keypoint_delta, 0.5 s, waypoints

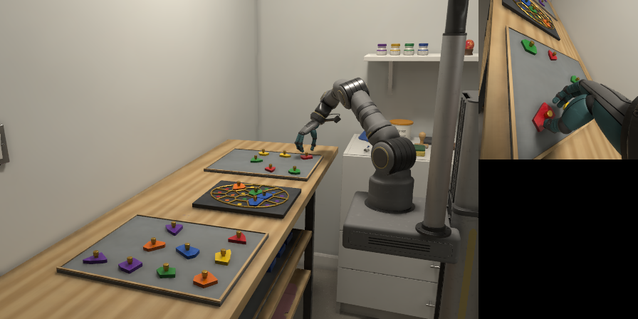R 264 462 1729, 0 100 0, -94 0 -33, 33, tips 13 16 105, 20 62 106, 6 62 105. Base. Camera 512, -1 28 96, 100 2 0

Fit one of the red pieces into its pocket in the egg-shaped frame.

R500508499489499497510499504t500506500i500494500m500495500
